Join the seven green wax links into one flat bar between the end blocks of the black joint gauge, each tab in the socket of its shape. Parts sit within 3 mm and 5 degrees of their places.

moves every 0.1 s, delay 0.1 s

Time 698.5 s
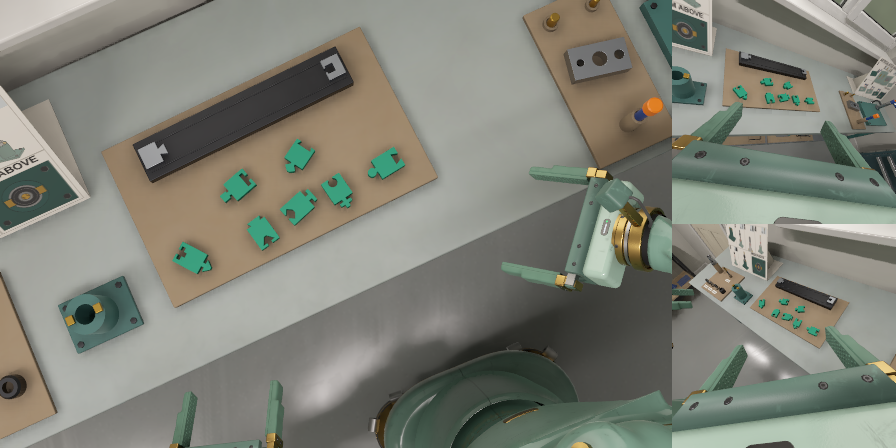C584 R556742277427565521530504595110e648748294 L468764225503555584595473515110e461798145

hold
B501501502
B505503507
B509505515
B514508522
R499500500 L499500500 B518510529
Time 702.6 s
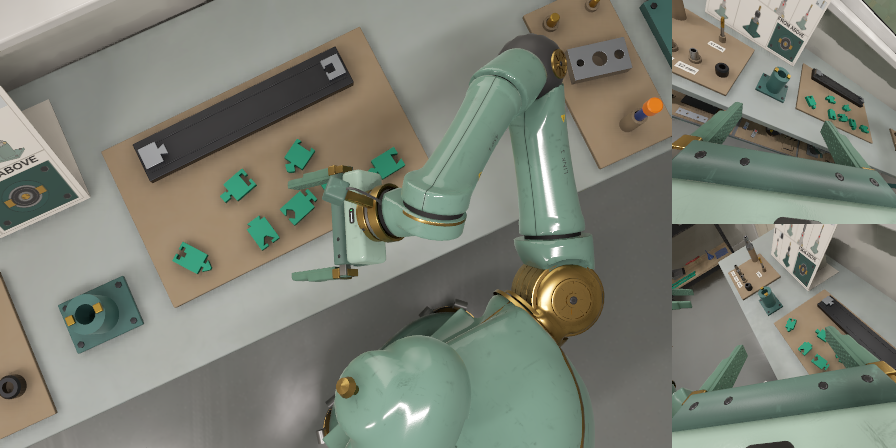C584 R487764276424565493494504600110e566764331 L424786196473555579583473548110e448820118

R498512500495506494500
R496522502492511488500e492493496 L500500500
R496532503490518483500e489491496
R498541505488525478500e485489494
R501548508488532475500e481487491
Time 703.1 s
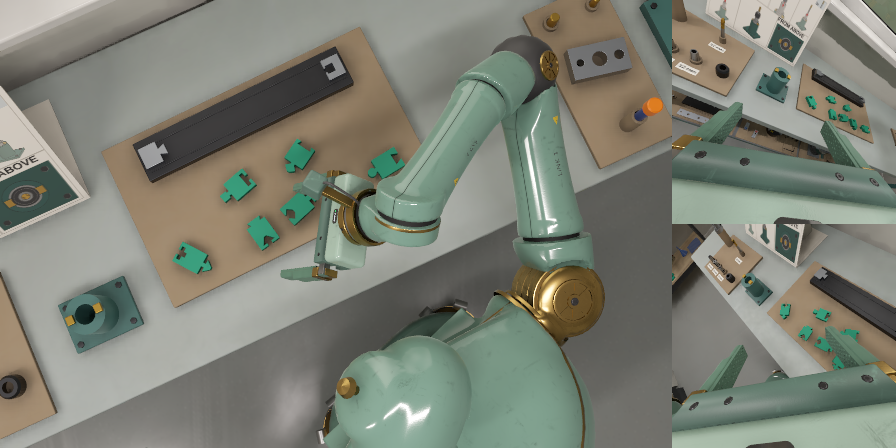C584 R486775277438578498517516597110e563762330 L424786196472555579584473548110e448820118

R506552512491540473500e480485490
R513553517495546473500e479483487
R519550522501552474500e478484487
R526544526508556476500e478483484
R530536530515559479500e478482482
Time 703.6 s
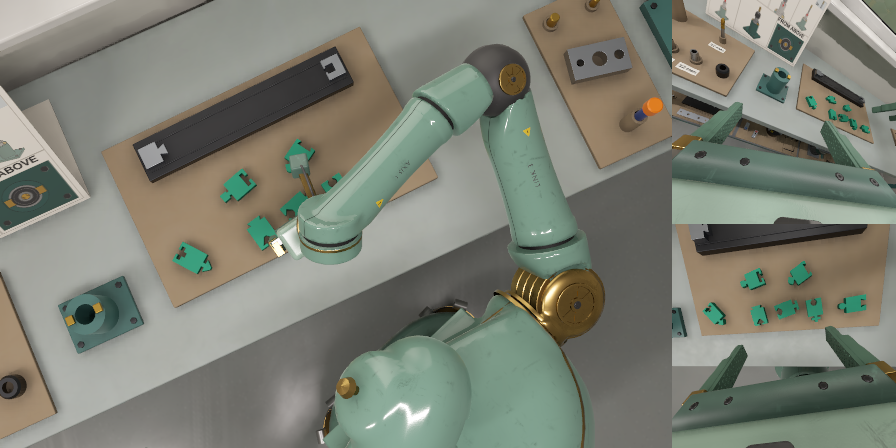C584 R493805288497597523592493539110e550753323 L424786196472555579584473548110e448820118

R533527532521558483500e482481482
R534517532526555487500e482483481
R532508530529550490500e485487484
R529501527530544493500e487487484
R525497522528536496500e490487485
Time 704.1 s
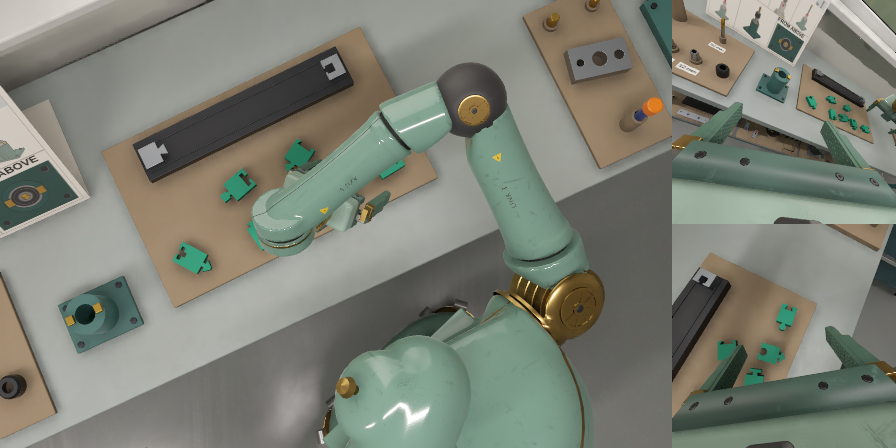C584 R510813304551576541577480440110e542745314 L424786196472555579584473548110e448820118

R520495517525528497500 L501499499
R514495511519519498500
R508497506511511499500
R503498503
R501499501501501500500
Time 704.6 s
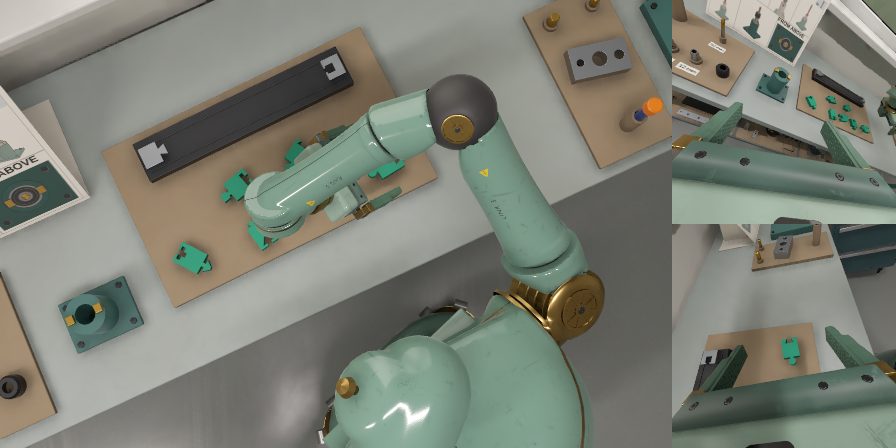C584 R517812310567562542553500415110e539743311 L424786196472555579584473548110e448820118

hold
hold
R505510502500499500460
R510521505500499500460
R515533509500500500460
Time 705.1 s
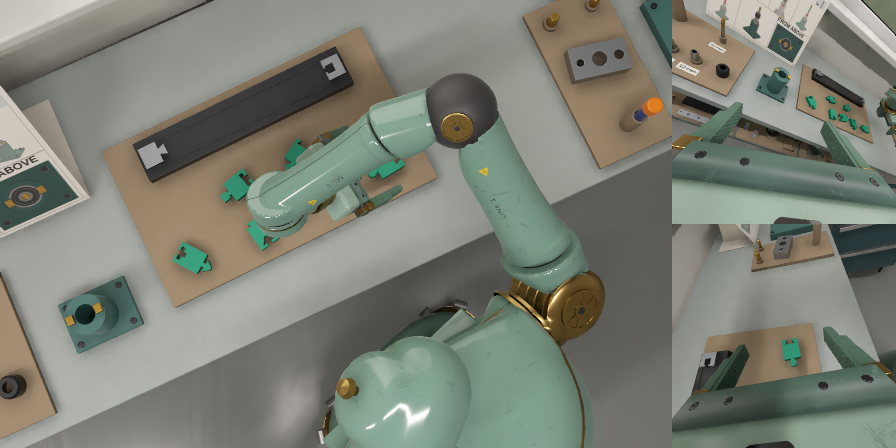C584 R518816311567561542553500415074e539745313 L424786196472555579584473548110e448820118

R518539510500501500482
R515532508
R509519505
R504508502
hold
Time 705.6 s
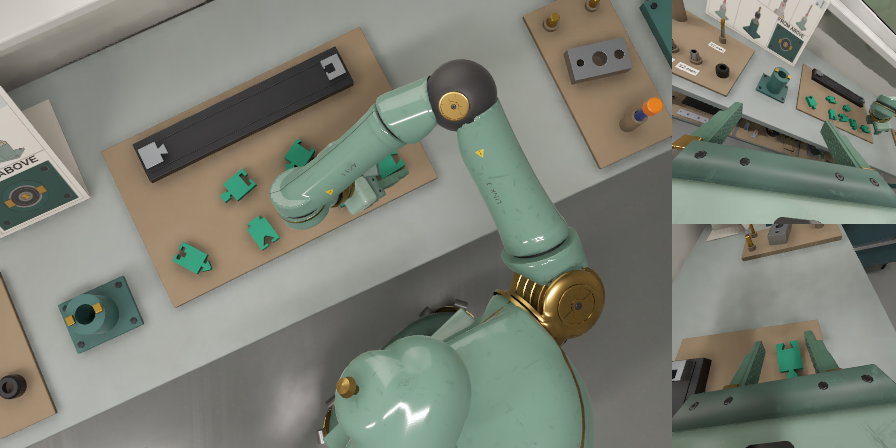C584 R524829315567561542553500415056e541755320 L424786196472555579584473548110e448820118

hold
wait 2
R500504499
R500509499
R500512499
R500512499499500499500
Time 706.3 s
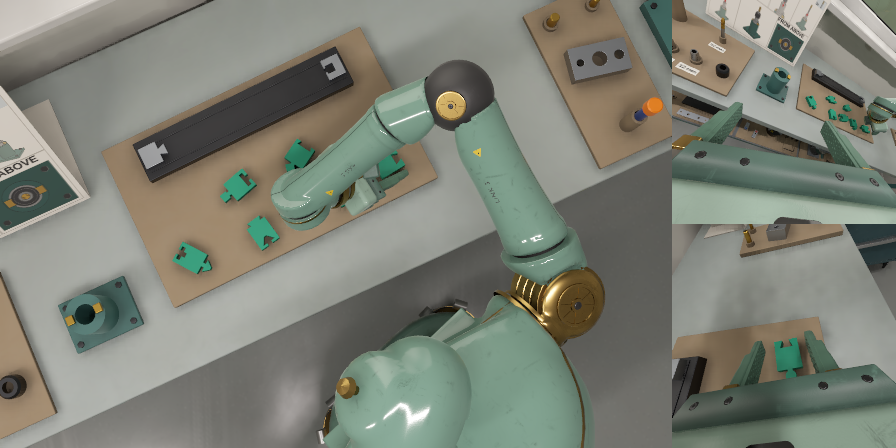C584 R524833315567561542553500415056e540758320 L424786196472555579584473548110e448820118

R500512499
R500511500
R500508500
R500505500
hold
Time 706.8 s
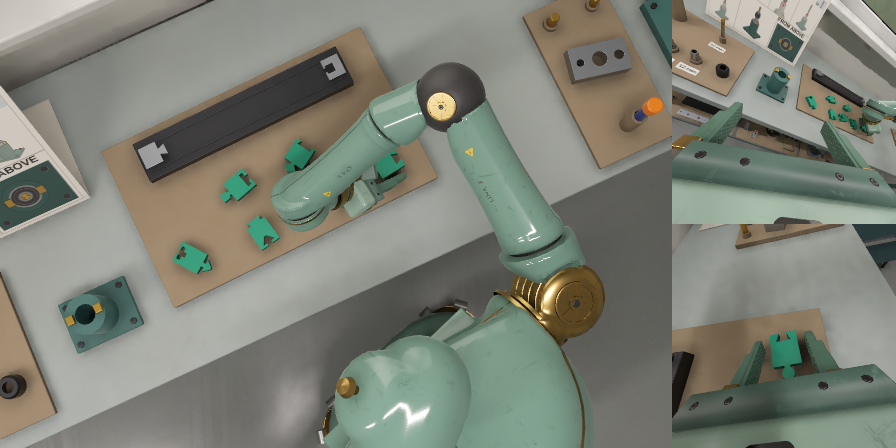C584 R524838315568561541553499415056e539762321 L424786196472555579584473548110e448820118

hold
R500499499500499500460
R500499499500500500460
R500499500500500500460
R501500500500500500490
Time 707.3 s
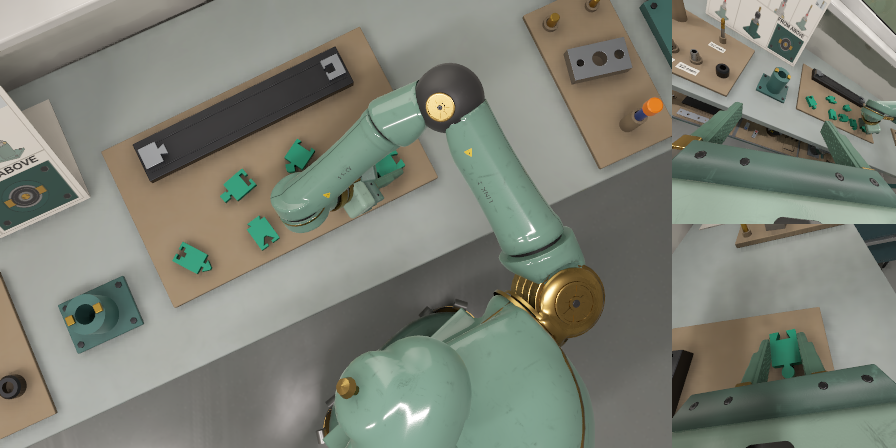C584 R524838314568561541553499415036e539762321 L424786196472555579584473548110e448820118

R501500500500500500490
R500500500500500500490
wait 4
R501492499
R500484500500499501500
R494477501499494502500
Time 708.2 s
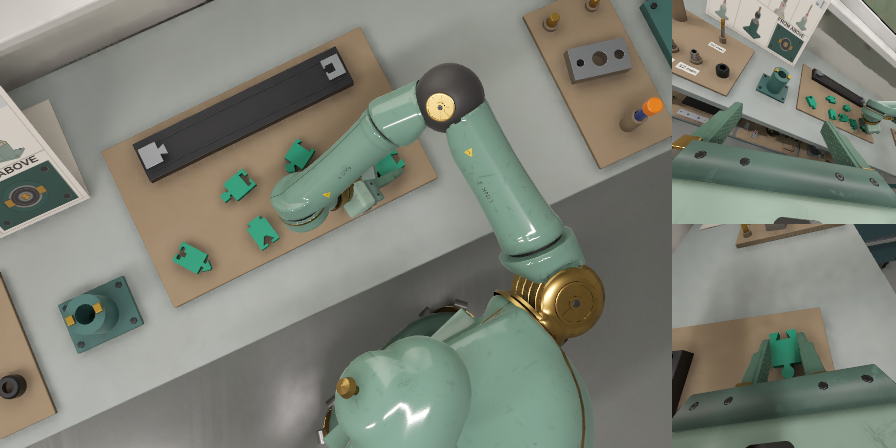C584 R524836314567561541553499415036e540759320 L424786196472555579584473548110e448820118

R488475502498489502500
R484482502497485503500
R481490503496483503500
R481496504495483503500
R481498503495483504500
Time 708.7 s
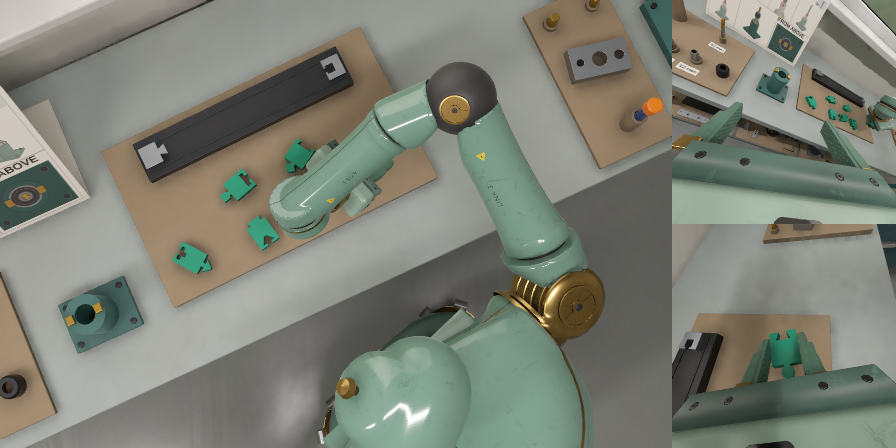C584 R516827316553567552572497431036e541751318 L424786196472555579584473548110e448820118

R481498502495482504500
R480497502495482504500
R480498502495482504500
R480498502495482503500
R480498503495482503500
